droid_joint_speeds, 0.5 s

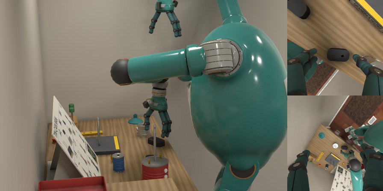R joints -19 135 57 110 -45 93 72, 312 -256 444, 1 0 -100, -91 42 -1, 126, tips 0 -75 146, 12 74 147, -12 74 147. L joints 86 20 -89 109 -107 84 75, 296 -27 68, 7 10 -99, 84 -54 0, 92, tips 0 55 146, 12 -54 147, -12 -54 147. Torso joints 486. Base. Camera -171 1780 745, 26 -93 -27, -96 -27 -2

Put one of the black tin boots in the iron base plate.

[0.00, 0.00, 0.00, 0.00, 0.00, 0.00, 0.00, 0.00, 0.000, 0.000, 0.000, 0.000, 0.000, 0.000, 0.000, 0.000, 0.000, -0.04, -0.12, -0.05, -0.16, -0.05, -0.05, -0.07, 0.27, 0.000, 0.000, 0.000, 0.000, 0.000, 0.000, 0.000, 0.000, 0.000, 0.000, 0.000, 0.000, 0.000]
